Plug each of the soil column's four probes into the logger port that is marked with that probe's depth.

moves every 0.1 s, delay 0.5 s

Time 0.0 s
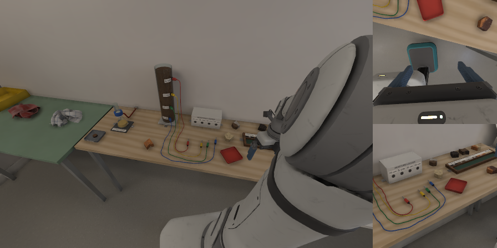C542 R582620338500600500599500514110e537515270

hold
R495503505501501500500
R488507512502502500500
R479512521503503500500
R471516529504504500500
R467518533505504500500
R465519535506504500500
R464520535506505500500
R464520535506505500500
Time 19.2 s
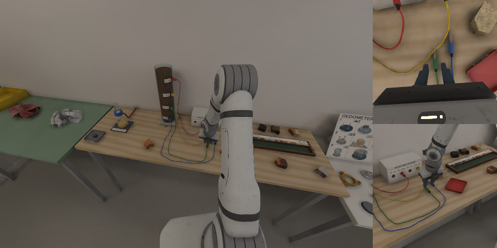C542 R539677405508595529597500474030e536542339

R500521498
R502518504499500500500
R502511505
hold
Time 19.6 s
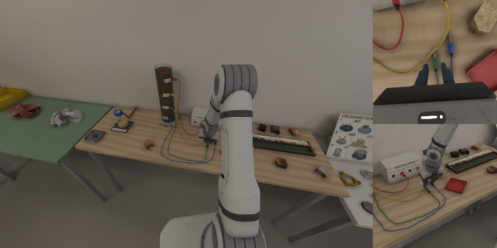C542 R539677405508595529596500473030e536543339

hold
R500499500500500500478
hold
hold
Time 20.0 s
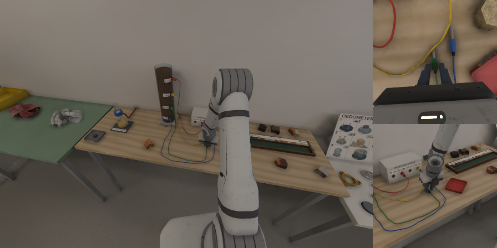C542 R539685405508596528596500473022e536548344

hold
R500500498
R497499489
R494496481
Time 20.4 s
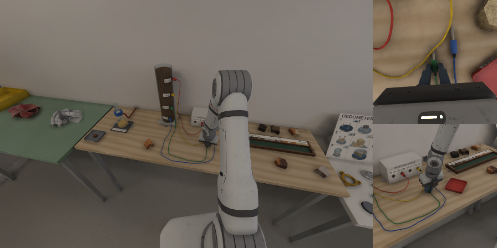C542 R539686405508596528596500473014e536548344

R494487479
R495477484
R493469497
R489468511500499500500
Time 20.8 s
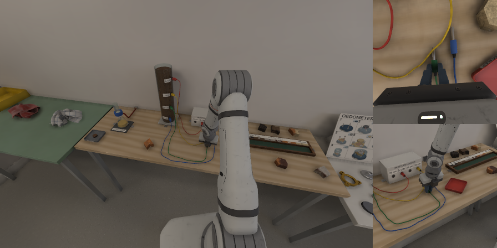C542 R539686404508596528596500473014e536547344

R483480528500498500500
R479494539500497500500
R476502545500497500500
R476502545500497500500
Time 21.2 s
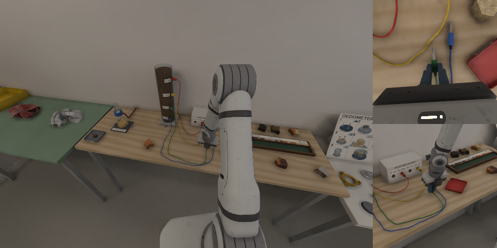C542 R536677398508596528596500473014e534540336

R476502544501497500500
R477502543
R482504540501498500500
R489506535
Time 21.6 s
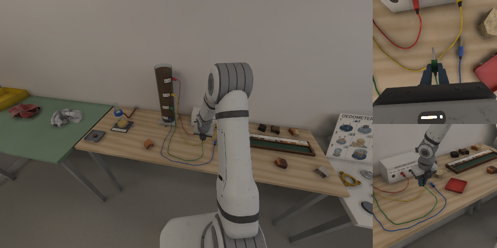C542 R528672412507596528597500477014e530542339

R496508527500499501500
R499508520
R501504511
R501501504
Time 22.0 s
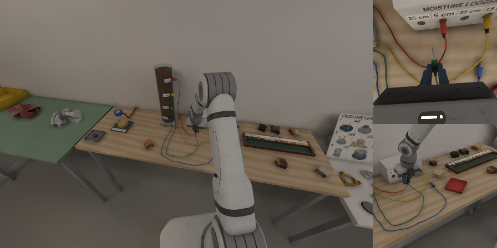C542 R518673430506596529598499480014e526552347

hold
hold
R501500504
R502500508501500499500
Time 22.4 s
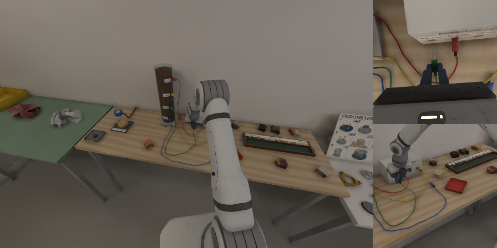C542 R517676439505596528598500481014e525559353

R503500512
R503500513
R503499513
R503500512
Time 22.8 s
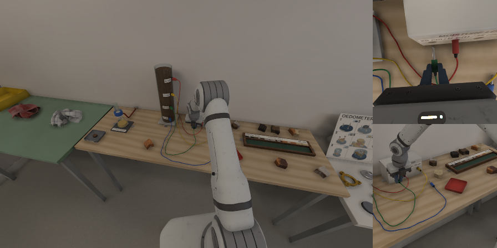C542 R517676440505596529598500481014e525560353

R503499511
R503500512
R503500512
R503500514
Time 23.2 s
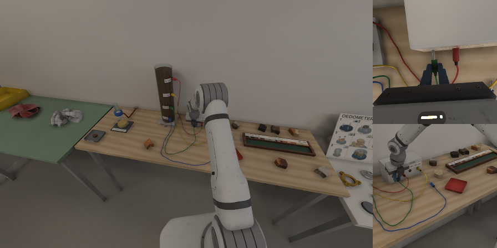C542 R518676445506596529598500481014e526563355

R504500515
R504500514
R503500513
R503500513503500500500
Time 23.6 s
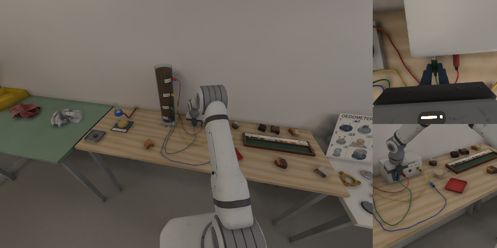C542 R519676448506596527598499481014e526566358

hold
R503500509
R502500504
R500500499
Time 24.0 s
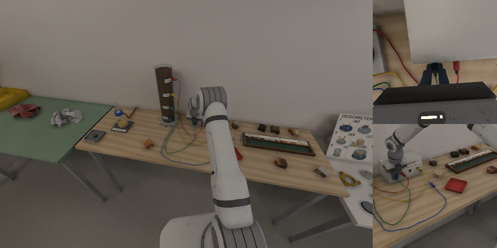C542 R519676450506596527598500481014e527568359

R500500497
hold
hold
R500499499
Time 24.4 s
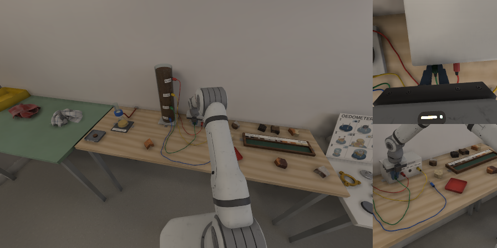C542 R519676450505596527598500481014e527567358

hold
hold
hold
hold
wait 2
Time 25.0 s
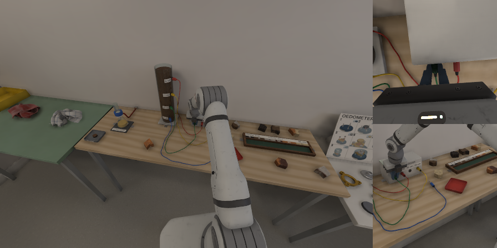C542 R519676450505595529598500481014e527566357

hold
R500499499500500500516
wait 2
R500500500
hold
R500495495
R501487486
R509483475
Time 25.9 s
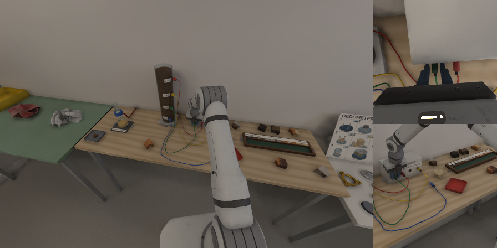C542 R519676450505596529598500481030e527566357

R520486466500501500500
R530494463500502500500
R535503463500502500500
R537508464500502500500
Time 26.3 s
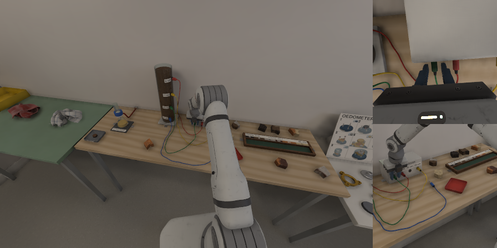C542 R519674447505595529598500481030e527563355

R539509464499502500500
R538509465499502500500
R537509467
R531508471500502499500
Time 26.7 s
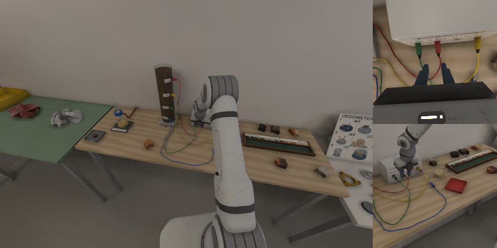C542 R530671433506595530598500479030e532551348

R523505478
R513503487
R506501495
hold
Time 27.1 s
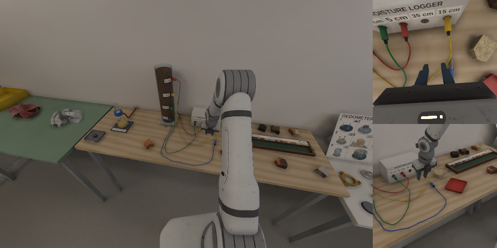C542 R546675418506595529597500477030e541546343

hold
R499503498500503500500
R498506496500505501500
R497512495500506501500
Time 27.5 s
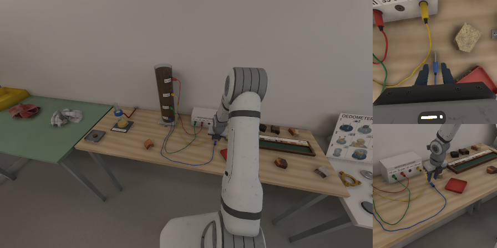C542 R553677412508595529597500476030e544545341

R498516495500505500500
R499517497499503500500
R499515499
R500509500
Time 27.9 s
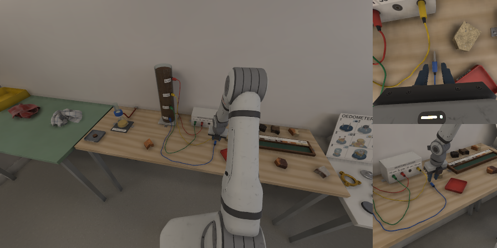C542 R553678411508595529596500472030e544545342

R500503500
hold
R500500499500500500470
R500500500
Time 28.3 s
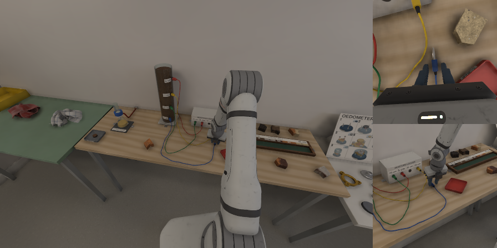C542 R552685410509596528595500467030e544549345

hold
hold
hold
hold
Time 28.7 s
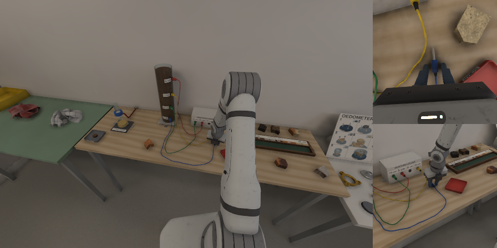C542 R552686410509596528595500468030e544550346

R500498500
R500488499
R499477500
R496467506500498500500
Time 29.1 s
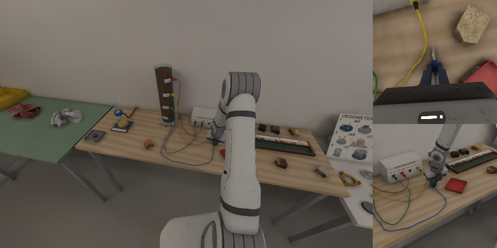C542 R552686410509596528595500468014e544550346

R491466514500497500500
R484479528500494500500
R479495540500492500500
R481507542500492500500
R486508538501494500500
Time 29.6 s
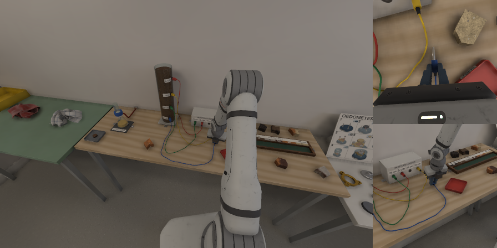C542 R552679410509596528595500468014e543545341

R494508529
R499508522
R502506512500499500500
hold
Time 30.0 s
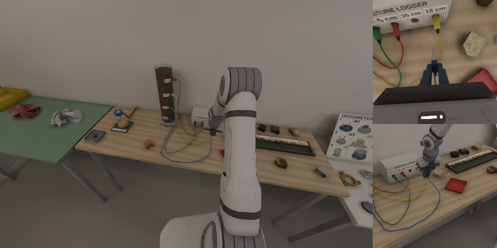C542 R545673423507596528597500477014e540548345

hold
hold
R500500504
R501501508
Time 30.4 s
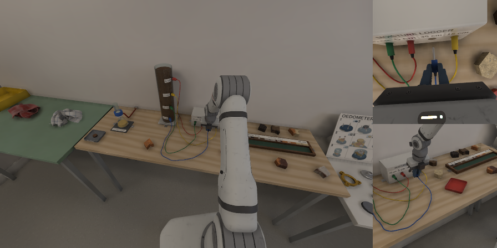C542 R542676434506596529598500481014e539555350

R502501512
R503500515
R503499513
R503501514501500500500
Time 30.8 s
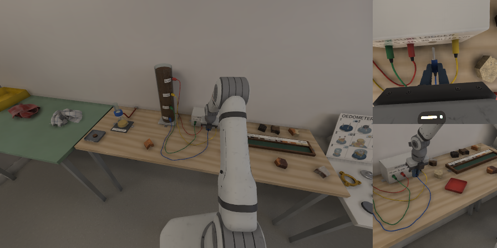C542 R543676435505596529598500481014e539556351

R502500510
R502500510
R502500511
R503500513
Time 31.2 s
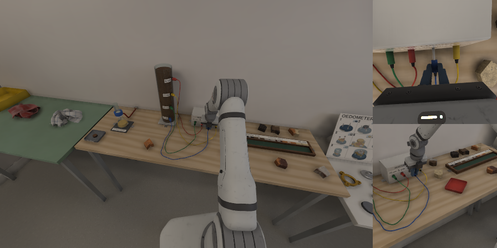C542 R543676440505596529598500481014e540559354

R503501515
R503501513
R502500510
R502501511
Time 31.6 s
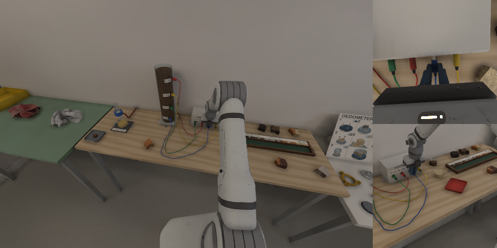C542 R544676443505596528598500481014e540561355

hold
R502501510
R501501505
R500501500
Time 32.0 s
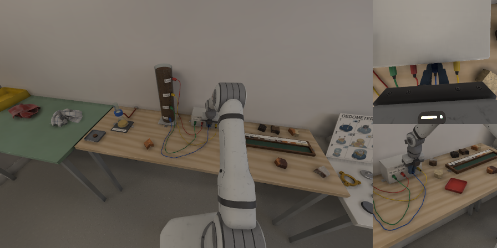C542 R544676445505596528598500481014e540563356

R500501498
hold
hold
R500499500
